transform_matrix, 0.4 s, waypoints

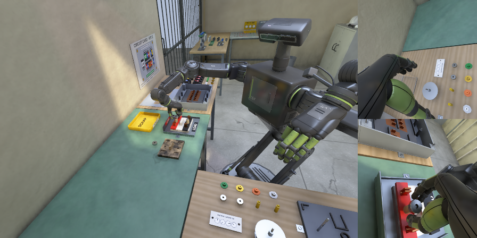R 485 -274 928, 0 1 -100, -96 -27 -1, 31, tips 15 23 124, 24 69 126, 6 70 125, -10 40 66, -21 39 59. L 337 372 1171, 0 0 -100, -100 0 0, 96, tips 15 12 123, 21 -106 124, 4 -106 125, -13 -107 122, -28 -104 102. Base. Camera 739 587 1537, -25 -78 -58, -93 36 -8
right matrix: 0.273 -0.962 0.005 0.485 -0.962 -0.273 0.006 -0.274 -0.005 -0.006 -1.000 0.928; gripper: 0.031; thumb: 0.015 0.023 0.124; index: 0.024 0.069 0.126; middle: 0.006 0.070 0.125; ring: -0.010 0.040 0.066; little: -0.021 0.039 0.059
left matrix: 0.000 -1.000 -0.002 0.337 -1.000 0.000 -0.002 0.372 0.002 0.002 -1.000 1.171; gripper: 0.096; thumb: 0.015 0.012 0.123; index: 0.021 -0.106 0.124; middle: 0.004 -0.106 0.125; ring: -0.013 -0.107 0.122; little: -0.028 -0.104 0.102
base: 0.000 0.000 0.000

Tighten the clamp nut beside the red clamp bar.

right matrix: 0.234 -0.972 0.010 0.485 -0.972 -0.234 0.009 -0.274 -0.006 -0.011 -1.000 0.927; gripper: 0.023; thumb: 0.015 0.027 0.124; index: 0.024 0.066 0.126; little: -0.021 0.039 0.060
left matrix: 0.000 -1.000 -0.002 0.337 -1.000 0.000 -0.001 0.372 0.001 0.002 -1.000 1.172
